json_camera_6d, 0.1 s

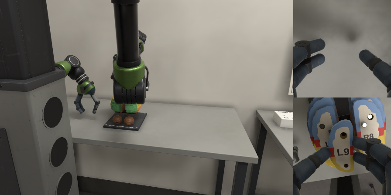R -111 -56 1030, 2 95 32, 95 8 -30, 29, tips 0 -24 145, 12 22 147, -12 22 146. L -294 63 1072, 0 95 32, 98 7 -19, 47, tips 0 33 146, 12 -31 146, -12 -31 146. Base. Camera 452, 0 -95 -32
{"right": {"position": [-0.111, -0.056, 1.030], "rotation": [0.306, -0.309, 0.901, 0.952, 0.075, -0.297], "gripper": 0.029, "thumb": [0.000, -0.024, 0.145], "index": [0.012, 0.022, 0.147], "middle": [-0.012, 0.022, 0.146]}, "left": {"position": [-0.294, 0.063, 1.072], "rotation": [0.206, -0.310, 0.928, 0.979, 0.068, -0.194], "gripper": 0.047, "thumb": [0.000, 0.033, 0.146], "index": [0.012, -0.031, 0.146], "middle": [-0.012, -0.031, 0.146]}, "base": [0.000, 0.000, 0.000]}

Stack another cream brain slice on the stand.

{"right": {"position": [-0.128, -0.047, 1.037], "rotation": [0.204, -0.312, 0.928, 0.979, 0.055, -0.197], "gripper": 0.014, "thumb": [0.000, -0.013, 0.141], "index": [0.012, 0.011, 0.144], "middle": [-0.012, 0.012, 0.144]}, "left": {"position": [-0.293, 0.063, 1.072], "rotation": [0.206, -0.310, 0.928, 0.979, 0.069, -0.194], "gripper": 0.047, "thumb": [0.000, 0.033, 0.146], "index": [0.012, -0.032, 0.147], "middle": [-0.012, -0.031, 0.146]}, "base": [0.000, 0.000, 0.000]}
